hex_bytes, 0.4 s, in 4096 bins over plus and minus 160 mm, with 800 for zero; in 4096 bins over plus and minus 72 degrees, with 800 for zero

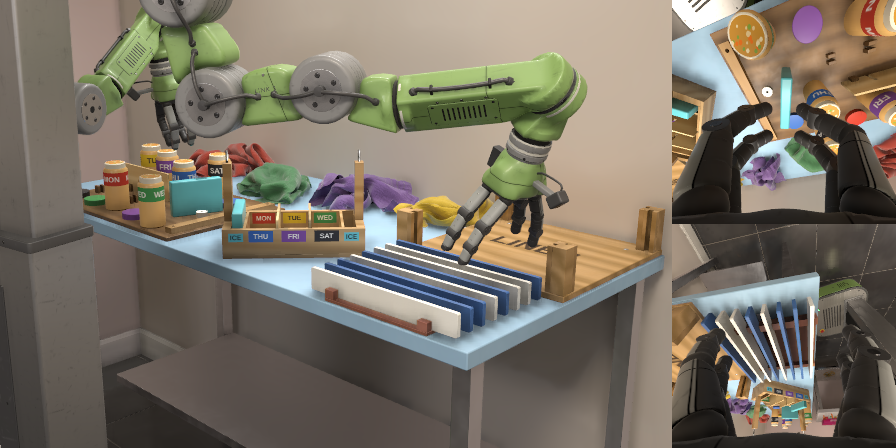R 232 380 1248, -22 94 28, -79 -1 -61, 126, tips 18 -74 147, 18 74 147, -18 74 147, -18 -74 147. L -347 347 1912, 15 99 8, -45 -1 89, 26, tips 18 21 147, 18 -21 147, -18 -21 146, -18 21 146. Base. Camera 532, 0 27 96, 100 0 0

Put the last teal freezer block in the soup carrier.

7CE8297EC8068067FE00080080080080080080080080080080080080082B81C7F78037FC7FFCB58008008008008008008008008008008008007F28237FD
